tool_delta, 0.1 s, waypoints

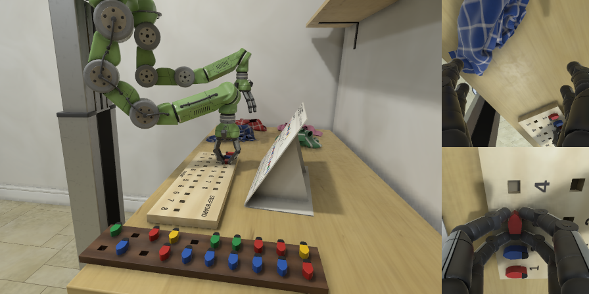R 28 338 1032, 0 100 0, -99 0 16, 9, tips 19 -13 146, 18 12 146, -18 13 146, -18 -14 146. L 107 191 1433, 0 100 0, 73 0 -68, 126, tips 18 74 147, 18 -74 147, -18 -74 147, -18 74 147. Base. Camera 379, 0 27 96, 100 -1 0

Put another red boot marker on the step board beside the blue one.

R500500500500500501503t500498500i500501499m500502500r500499500 L500500500501500501500 B500500500
